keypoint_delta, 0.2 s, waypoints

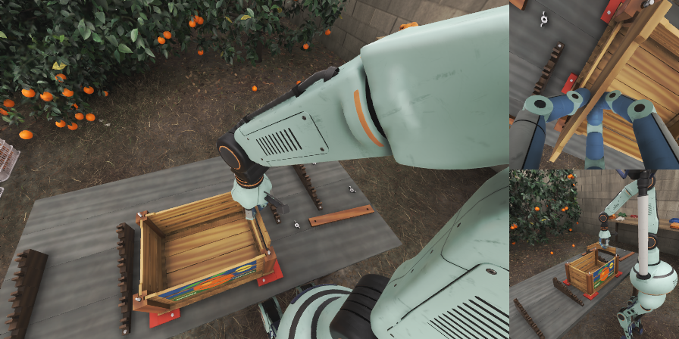R 0 495 253, 7 100 2, -94 7 -32, 3, tips 0 -13 147, 5 5 146, -7 5 145. Base. Head -18 52. Camera 721, 0 79 62, 100 0 0

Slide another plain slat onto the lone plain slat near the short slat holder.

R500511501495501498504500501t500513493i486490490m513491491 B500500500 E500500
